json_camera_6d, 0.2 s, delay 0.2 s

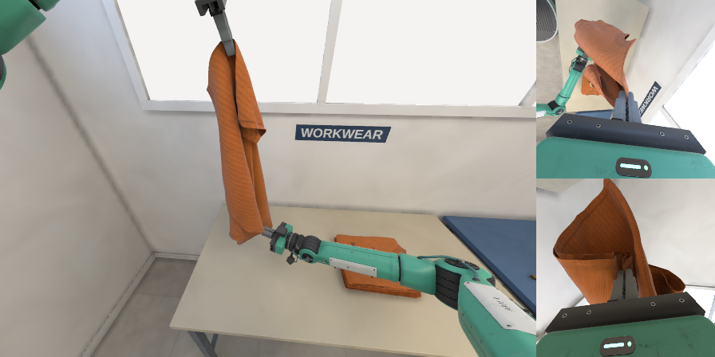R -34 202 712, -89 -23 39, -45 50 -74, 2. L -85 -296 404, 21 55 81, -6 -82 57, 2. Base. Head -2 33. Camera 884, 0 -83 -55
{"right": {"position": [-0.034, 0.202, 0.712], "rotation": [0.025, 0.837, 0.547, -0.453, 0.497, -0.740], "gripper": 0.002}, "left": {"position": [-0.085, -0.296, 0.404], "rotation": [-0.976, 0.168, 0.139, -0.059, -0.818, 0.572], "gripper": 0.002}, "base": [0.000, 0.000, 0.000], "head": [-0.031, 0.581]}

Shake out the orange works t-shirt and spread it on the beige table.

{"right": {"position": [0.000, 0.171, 0.711], "rotation": [0.255, 0.833, 0.490, -0.485, 0.549, -0.681], "gripper": 0.000}, "left": {"position": [-0.121, -0.295, 0.401], "rotation": [-0.963, 0.192, 0.188, -0.045, -0.806, 0.590], "gripper": 0.000}, "base": [0.000, 0.000, 0.000], "head": [-0.031, 0.581]}
